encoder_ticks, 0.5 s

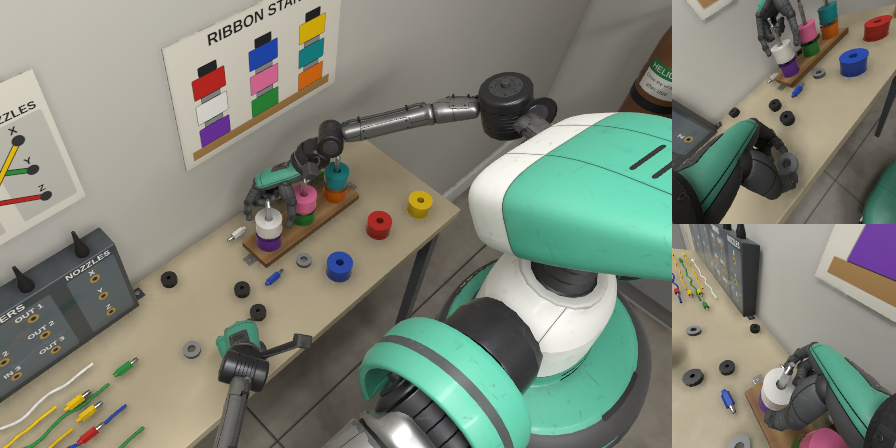R joints 81 30 -102 76 100 -31 11, 544 3 96, -21 30 -93, 82 57 0, 46, tips 15 5 124, 15 89 126, 7 44 74, -10 41 65, -22 39 60. L joints 21 75 -57 123 40 -33 41, 356 199 25, -7 -16 -98, -92 39 1, 17, tips 15 -24 124, 15 -68 125, 6 -44 67, -10 -40 59, -21 -40 53. Torso joints 363. Base. Camera -37 484 1081, 39 -46 -80, -71 -70 7
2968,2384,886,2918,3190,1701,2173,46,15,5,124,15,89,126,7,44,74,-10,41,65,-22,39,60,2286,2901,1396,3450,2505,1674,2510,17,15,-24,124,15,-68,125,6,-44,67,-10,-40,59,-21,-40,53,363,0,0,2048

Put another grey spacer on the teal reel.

3037,2417,875,2981,3179,1675,2243,46,15,5,124,15,88,126,7,44,74,-10,40,66,-21,39,59,2331,2898,1418,3493,2557,1604,2499,2,15,-30,123,16,-62,124,6,-45,64,-11,-42,57,-21,-41,52,362,0,0,2048
